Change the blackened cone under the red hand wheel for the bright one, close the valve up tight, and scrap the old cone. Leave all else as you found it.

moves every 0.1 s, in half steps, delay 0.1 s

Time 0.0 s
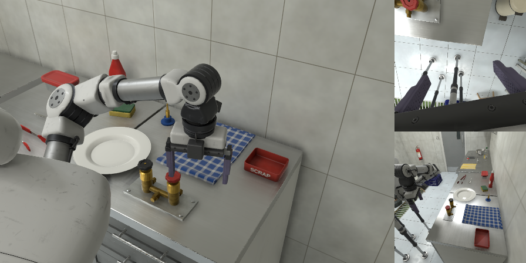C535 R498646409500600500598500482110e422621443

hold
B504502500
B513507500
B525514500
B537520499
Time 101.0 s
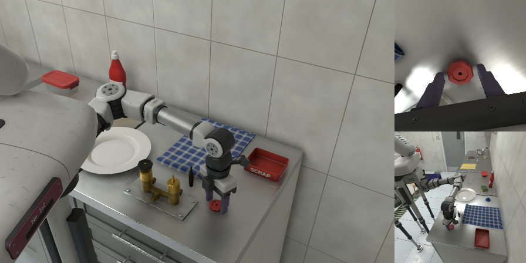C535 R512712450500600500560500420057e435648496

hold
R500500500500500500460
R500500500500500500460
R500500500500500500460
hold
R500500500500500500460
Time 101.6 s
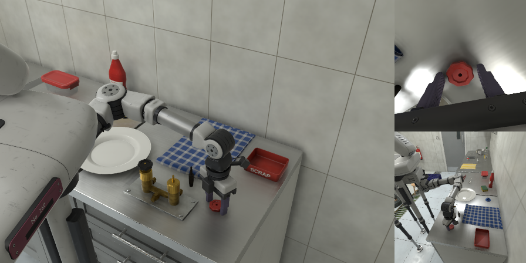C535 R512712450500600500560500420050e435648496

R500500500500500500490
R500500500500500500490
R500500500500500500490
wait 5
R500478500
R499454502
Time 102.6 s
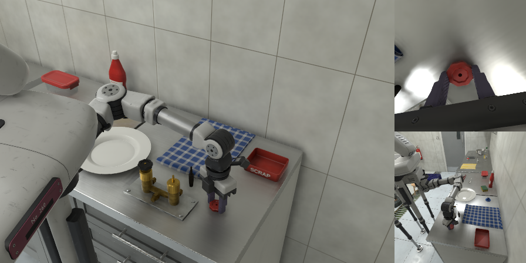C535 R512712450500600500560500420040e435648496

R494434500
R489424501
R471426504
R449434504
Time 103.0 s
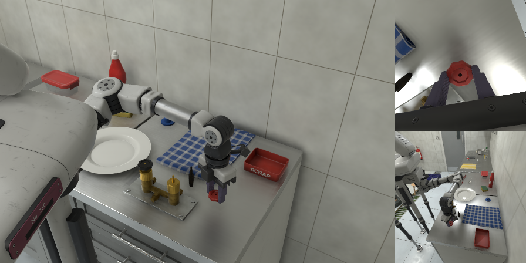C535 R511700450501600500560500420040e433642495

R430444509
R418452510
R418460510
R423464508500500503500
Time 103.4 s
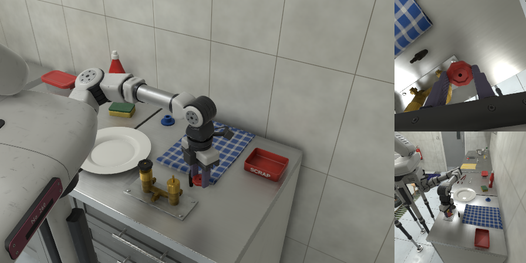C535 R498687452501600500560500420040e420636497

R432470506
R445478506
R465496504
R482510503
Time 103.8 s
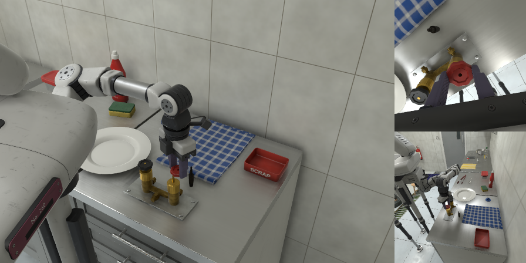C535 R483680453501600501560500420040e406634498

R493512502
hold
hold
R501500498
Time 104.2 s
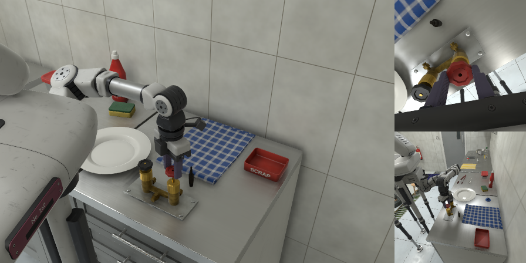C535 R481682454500600500560500420040e404636499

hold
R500502500
R500506500
R500510500
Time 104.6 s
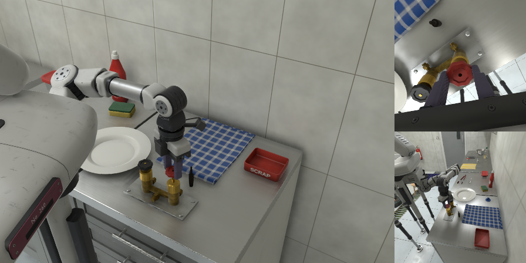C535 R481682454500600500560500420040e404636499

R500510500
R500512500
R500512500
R500512500
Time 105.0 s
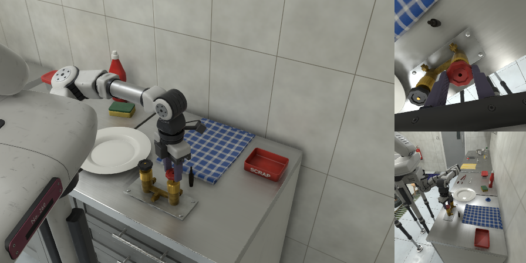C535 R481685454500600500560500420040e404637499

R500512500
R500512500
R500510500
hold
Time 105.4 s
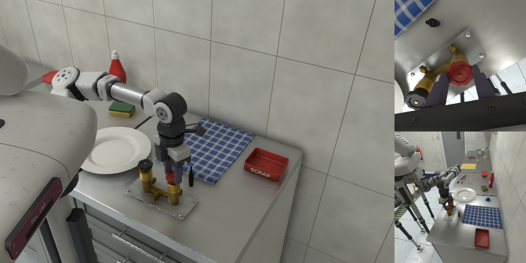C535 R481687453500600500560500420040e404638500

R500500500
hold
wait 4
R500500500500500500518
hold
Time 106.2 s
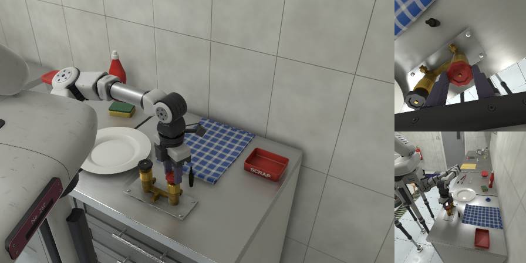C535 R481687453500600500560500420040e404638500

hold
hold
hold
hold
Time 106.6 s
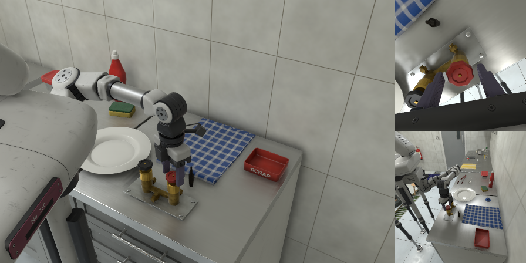C535 R481687453500600500560500420058e404638500

R500478500
R502458504500502500493
R511462517500506500500
R524484536500512500481
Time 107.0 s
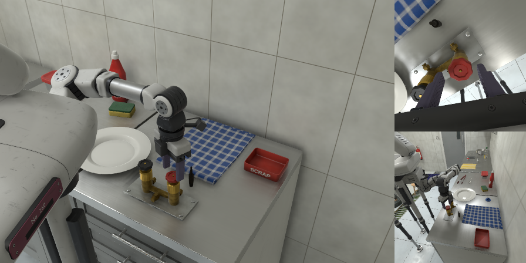C535 R481681454500600500559500419057e404636499

R536510557500518500500
R543528567500522500491
R541532566500522500500
R537530558500520500500
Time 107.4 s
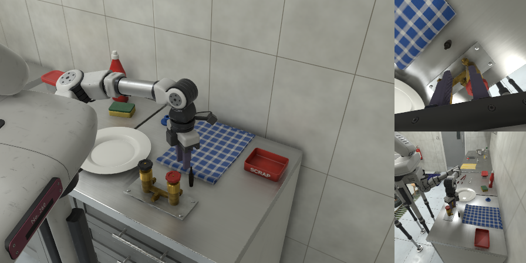C535 R489684466500600500548500412030e407640500

R525530539501516498500
R512530520501512498500
R505520507
hold
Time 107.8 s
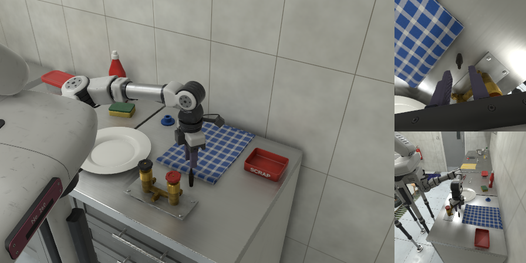C535 R493690474500600500538500407030e409646501

hold
hold
R497514500
R497530500
R499536502
